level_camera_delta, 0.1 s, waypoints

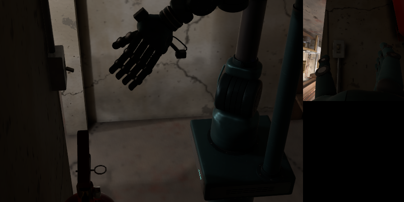R -76 679 1060, -76 64 -13, 16 0 -99, 126, tips 0 -77 144, 35 74 147, 12 74 147, -12 74 147, -35 74 147. Camera 1944, 0 61 80, 100 0 0

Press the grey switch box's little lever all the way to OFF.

R503499500500500498500t500501500r500500500l500500500
